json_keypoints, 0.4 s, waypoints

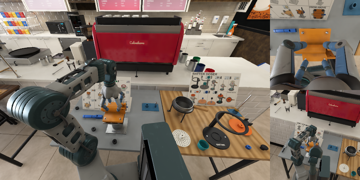R 1 -383 236, 0 1 -100, -55 83 1, 76, tips 0 -47 157, 48 0 157, 0 48 158, -47 0 158. Base. Head -98 39. Camera -71 78 723, -10 -77 -64, -99 13 0
{"arm": {"points": [1.4, -383.5, 355.6, 28.1, -422.7, 235.4, -25.3, -342.6, 235.9], "thumb": [0.0, -47.4, 157.4], "index": [47.6, 0.0, 157.4], "middle": [0.0, 47.8, 157.7], "ring": [-47.4, 0.0, 157.6]}, "base": [0.0, 0.0, 0.000], "head": [-1.704, 0.689]}

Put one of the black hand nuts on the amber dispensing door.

{"arm": {"points": [28.1, -393.9, 365.5, 48.9, -428.3, 246.9, -3.9, -379.9, 245.3], "thumb": [0.0, -36.3, 157.5], "index": [36.9, 0.0, 157.5], "middle": [0.0, 37.0, 157.7], "ring": [-36.8, 0.0, 157.6]}}
